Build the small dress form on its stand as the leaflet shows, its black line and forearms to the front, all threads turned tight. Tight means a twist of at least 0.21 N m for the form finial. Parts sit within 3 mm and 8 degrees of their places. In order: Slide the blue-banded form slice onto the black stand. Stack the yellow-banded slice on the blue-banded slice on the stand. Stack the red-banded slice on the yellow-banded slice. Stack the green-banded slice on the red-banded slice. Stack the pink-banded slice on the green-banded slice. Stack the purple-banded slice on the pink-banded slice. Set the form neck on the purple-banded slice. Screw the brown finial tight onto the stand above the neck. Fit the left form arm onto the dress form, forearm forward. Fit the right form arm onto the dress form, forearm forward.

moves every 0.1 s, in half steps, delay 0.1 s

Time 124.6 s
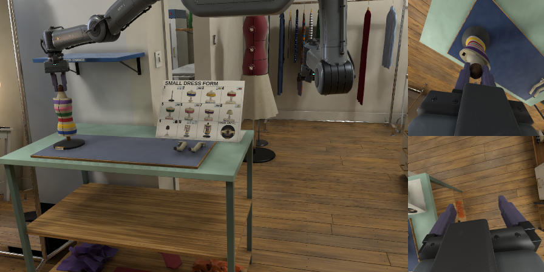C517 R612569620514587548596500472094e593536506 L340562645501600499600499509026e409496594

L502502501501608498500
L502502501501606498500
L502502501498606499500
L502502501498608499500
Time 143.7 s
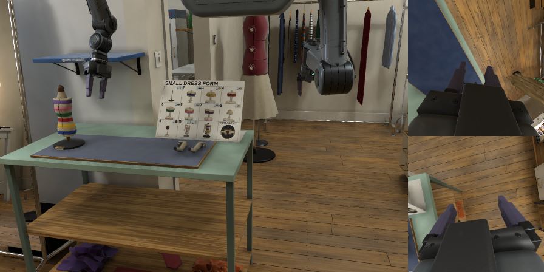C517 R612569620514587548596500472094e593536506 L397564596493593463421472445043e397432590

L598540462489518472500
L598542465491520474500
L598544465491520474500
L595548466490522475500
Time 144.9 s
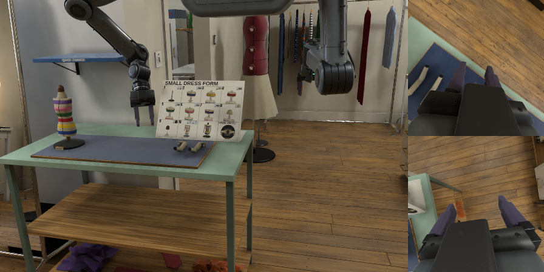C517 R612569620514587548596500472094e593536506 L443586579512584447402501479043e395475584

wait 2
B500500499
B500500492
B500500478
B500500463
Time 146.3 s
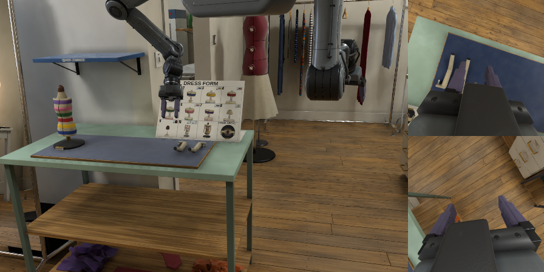C517 R639569585530587540580500440094e579536485 L465586606493584447401501516043e422475628

B500500471
B500500486
hold
hold
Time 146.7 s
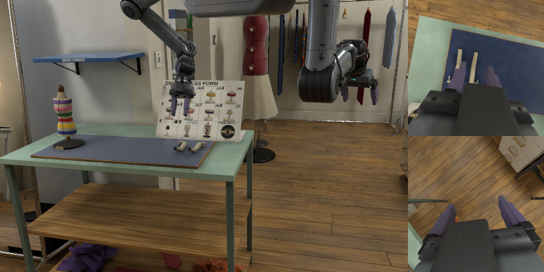C517 R643569574534587537573500432094e574536480 L473586612487584447403501525043e432475638

hold
hold
R500502500 L500502500
R500512500e500512500 L500512500e500512500
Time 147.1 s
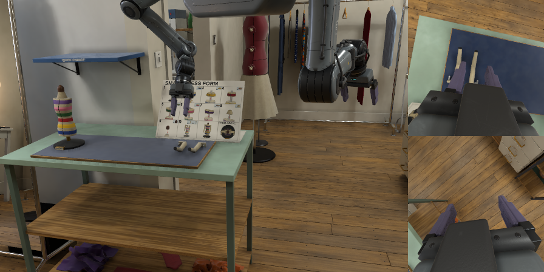C517 R643569574534587536573500432094e575536480 L472586612487584447403501525043e432475638

R500526500e500528500 L500526500e500526500
R500540500e498538500 L500540500e500540500
R500548500e496540501 L500550500e500550498
R500550500e494540500 L500550500e500550498
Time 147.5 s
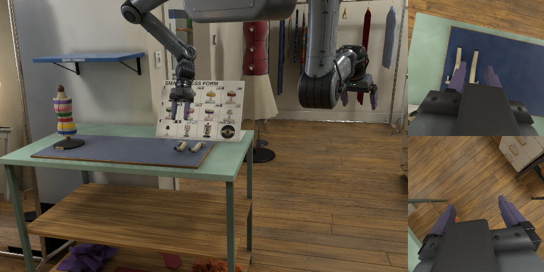C517 R643575574534587536573500432094e574541480 L472592612488584447403501525043e432480638

R500542500e498540500 L500540500e500542500
R500538500e500540500 L500536500e500538500
R500538500e500540500 L500538500e500538500
R500538500e500540498 L500540500e500538500
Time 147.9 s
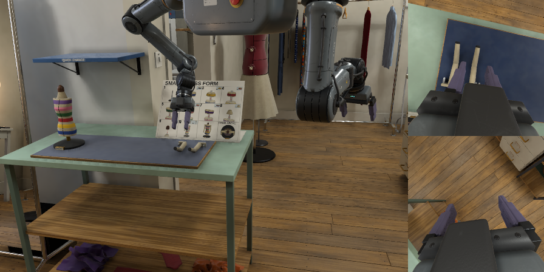C517 R643585574534587536573500432094e574550480 L472602612487584447403501525043e432491638

R500532500e505540497 L500532500e500532502
R500516500e507530498 L500516500e499516504
L500504500
hold
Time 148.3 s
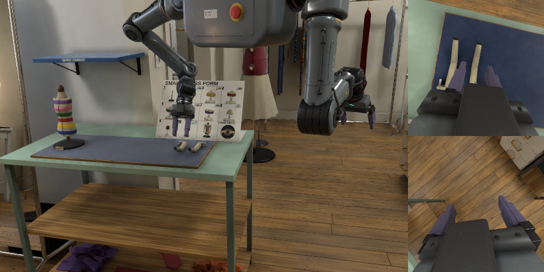C517 R643592574534587536573500432094e575558480 L472609612487584448403501525043e432497638

hold
hold
hold
L499506498
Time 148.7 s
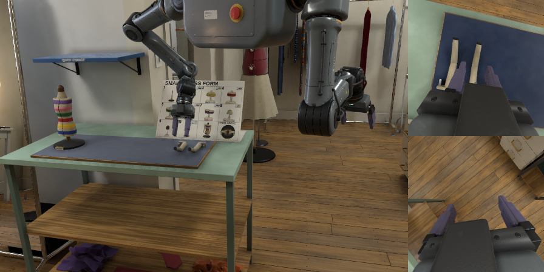C517 R643592574534587536573500432094e575558480 L472609612487584447403501525043e432497638

L498512493
L497522487
L496532483500500502500
L495538480
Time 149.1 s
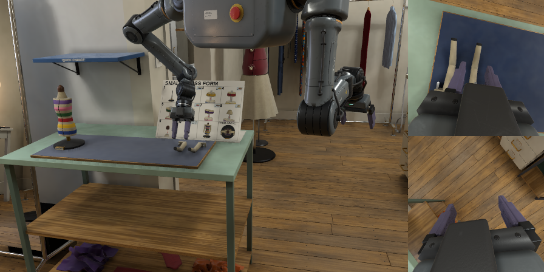C517 R643592574534587536573500432094e575558480 L472613609487584447403501525043e432501636

L495540478
L493538478
L495534480500502500460
L497524487502502500460
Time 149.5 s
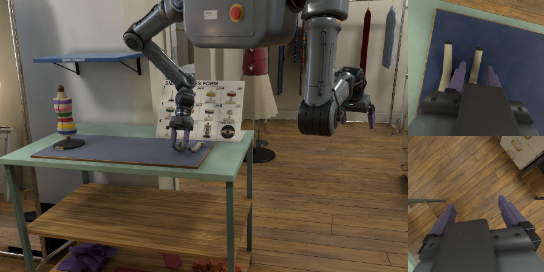C517 R643592574534587536573500432094e575558480 L470622605486584447403500526043e433508633

L500514492502500500460
L499506496
hold
L500500500500500500467
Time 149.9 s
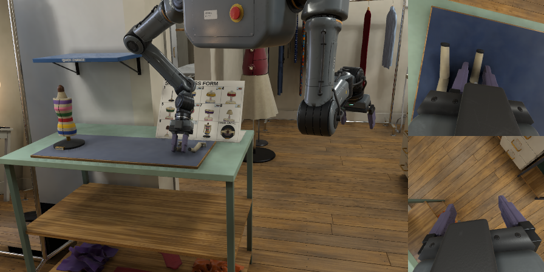C517 R643592574534587536573500432094e575558480 L470624604486584448403500525026e433509633

hold
hold
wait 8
L500478500
L500454500
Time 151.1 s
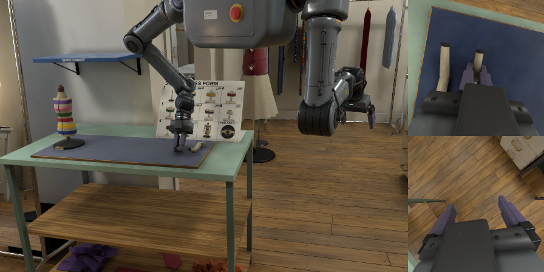C517 R643592574534587536573500432094e575558480 L470623603486584448403500525015e433509633

L498426501
L500410500
L500440500
hold
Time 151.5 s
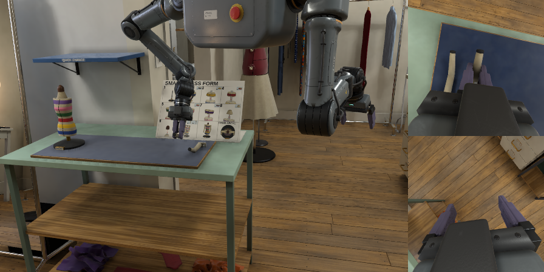C517 R643592574534587537573500432094e575558480 L470606604486584448403500526015e431493638

hold
hold
hold
hold
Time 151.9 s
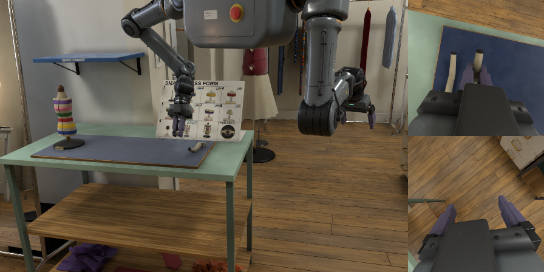C517 R643592574534587536573500432094e575558480 L470606603486584448403500525015e431493638

L500500502
hold
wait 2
B500500501
B500500507
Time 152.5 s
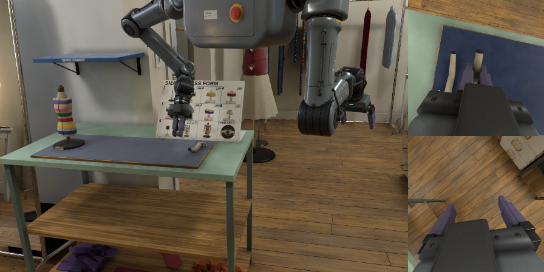C517 R643592574534587536573500432094e575558480 L470606604486584448403500525015e431493638

B500500518
B500500530
B500500542
B500500552
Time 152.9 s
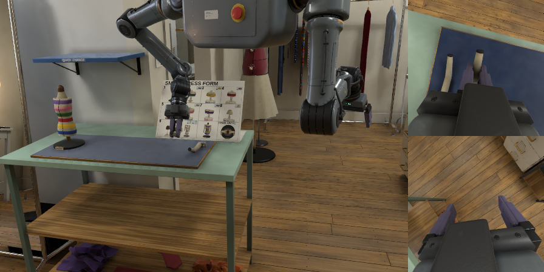C517 R640592582532587539578500437094e579558484 L465606600490584447402500519015e422493629

B500500561
B500500567
B500500571
B500500574
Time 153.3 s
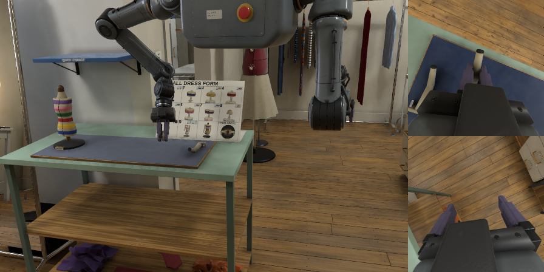C517 R630592599525587543587500451094e586558492 L455606588499584446400500502015e408493612

B500500574
B500500572
B500500567
B500500561
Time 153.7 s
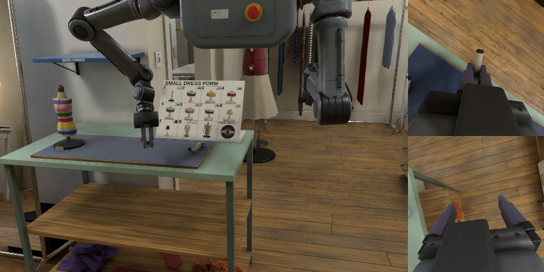C517 R612592621514587548596500472094e593558506 L444606570511584447402500479015e393493583

B500500552
B500500542
B500500531
B500500519
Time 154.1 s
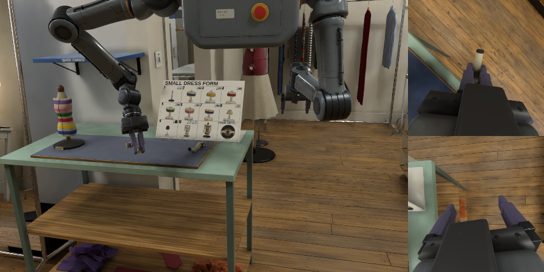C517 R595592634506587549599500490094e597558518 L438606554520584450407500462015e386493557

hold
hold
L498500501 B500500500
L489498511504502502500
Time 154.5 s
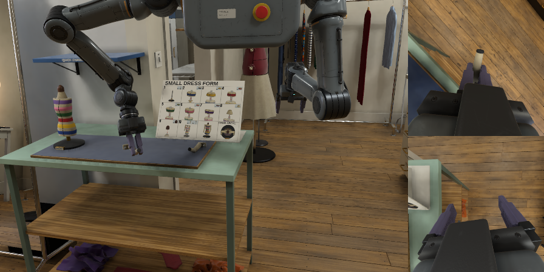C517 R593592635504587550600500492094e597558519 L438606552521584450408500460015e386493555

L476494524512506506500
L454490546522510508500
L435486563531514511500
L422482576537516512500
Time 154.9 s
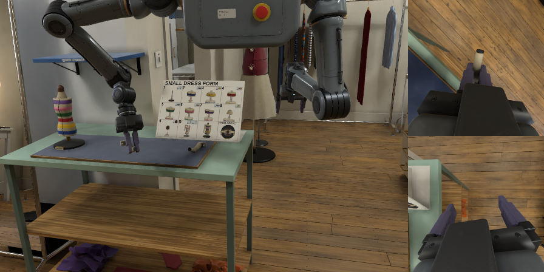C517 R593592635504587550600500492094e597558519 L430605559515591460406500466015e384482558

L417482582540518512500
L416482585543518513500
L416482585543518510500
L416482585543518510500
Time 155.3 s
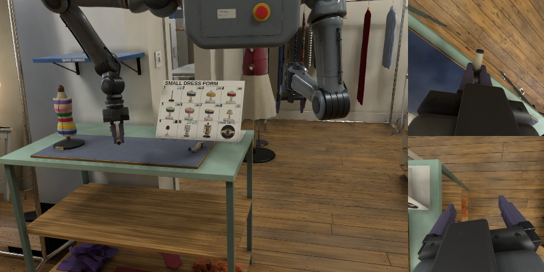C517 R593592635504587550600500492094e597558519 L415601576504599485403500477015e385467561

L416482588545518509500
L418482586545518506500
L419480585544518504500
L419480585544520501500
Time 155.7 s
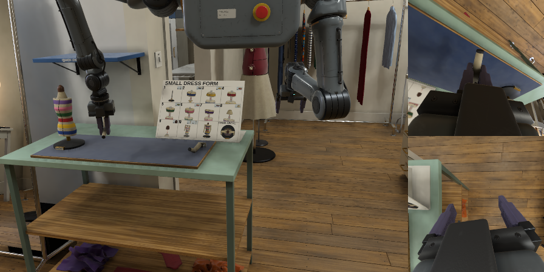C517 R593592635504587550600500492094e597558519 L397597595499598517400500491015e387456563

L419482585546520500500
L421484584546518500500
L424484584544518499500
L424484584545518496500
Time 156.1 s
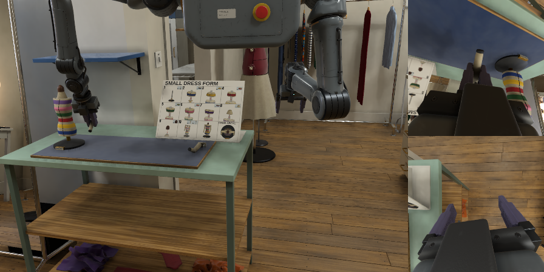C517 R592592635504587550600500492094e597558519 L377592617504585552400500508015e385462560

L425484583544518494500
L430486577541516494500
L439486568538514493500
L456492547526512495500
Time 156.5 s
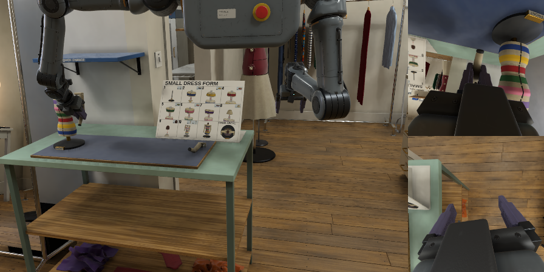C517 R592592635504587550600500492094e597558519 L363589633515567573402500520015e384477557

L474498528515506496500
L488500514508502497500
hold
hold
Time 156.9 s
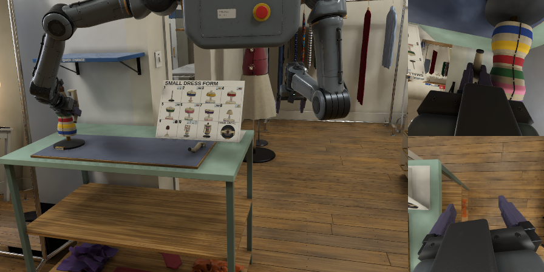C517 R593592635504587550600500492094e597558519 L356587641522556580404500527015e386492555

hold
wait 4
L496504501
L491506502501500502500
L491508502
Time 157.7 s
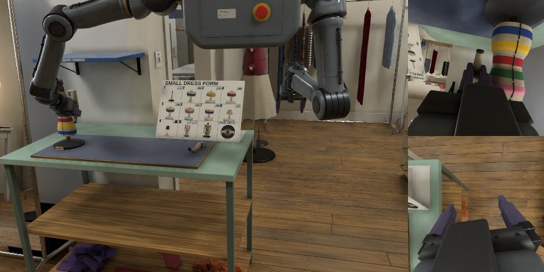C517 R593592635504587550600500492094e597558519 L355588641522556580404500526015e386493555

L494508502
hold
hold
hold
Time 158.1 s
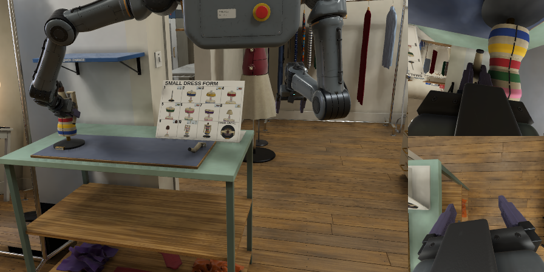C517 R593592635504587550600500492094e597558519 L355589641522555580404500526015e386495555

hold
L498502501
L498504501
L500506500
L502508499
